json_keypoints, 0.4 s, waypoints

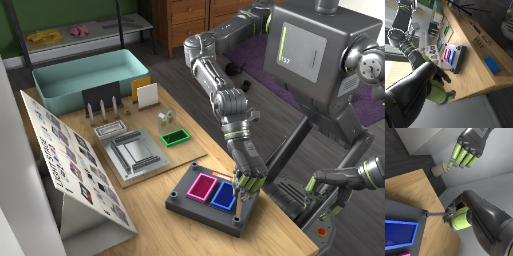R 520 224 924, 42 9 -90, -14 99 4, 1, tips 16 35 124, 17 57 125, 6 45 63, -10 43 56, -22 41 51. L 419 362 934, 51 4 -86, -9 100 0, 12, tips 15 -28 124, 15 -65 125, 6 -43 74, -10 -40 66, -21 -39 60. Base. Camera 948 610 1567, -47 -64 -62, -81 59 1
{"right": {"points": [469.7, 212.9, 1032.1, 521.4, 213.6, 923.4, 518.6, 234.2, 924.1], "thumb": [16.2, 35.0, 123.8], "index": [16.7, 56.7, 125.3], "middle": [6.5, 44.8, 63.2], "ring": [-10.0, 43.3, 55.8], "little": [-21.7, 41.4, 51.2]}, "left": {"points": [357.6, 356.8, 1037.1, 417.1, 377.6, 933.7, 420.0, 346.2, 933.8], "thumb": [14.9, -27.9, 124.3], "index": [15.2, -65.4, 125.2], "middle": [6.2, -43.5, 74.3], "ring": [-9.9, -39.9, 66.1], "little": [-21.3, -39.1, 59.7]}, "base": [0.0, 0.0, 0.000]}

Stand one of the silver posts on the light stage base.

{"right": {"points": [469.7, 217.5, 1028.3, 522.4, 215.3, 920.1, 519.7, 235.1, 920.2], "thumb": [17.0, 45.9, 120.1], "index": [18.0, 46.3, 121.6], "middle": [6.5, 44.3, 63.8], "ring": [-10.3, 42.7, 55.9], "little": [-21.2, 41.0, 51.6]}, "left": {"points": [357.5, 357.0, 1036.9, 417.0, 377.9, 933.6, 419.9, 346.1, 933.8], "thumb": [15.3, -27.4, 124.7], "index": [14.9, -65.7, 125.2], "middle": [6.2, -43.5, 73.8], "ring": [-9.9, -39.9, 66.2], "little": [-21.0, -39.1, 59.8]}, "base": [0.0, -0.1, 0.000]}
